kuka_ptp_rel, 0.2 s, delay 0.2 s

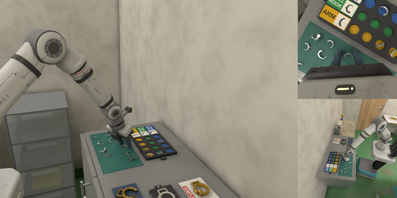R joints -38 44 101 16 12 158, 553 408 15, 28 30 -91, 72 -69 -1, 36. Torso joints 565. Base. Camera 449 -590 599, 20 92 -34, 98 -20 2

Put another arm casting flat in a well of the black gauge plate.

PTP_REL {A1 0.08, A2 -0.06, A3 0.05, A4 0.56, A5 -0.03, A6 -0.73}
GRIP(23.7)
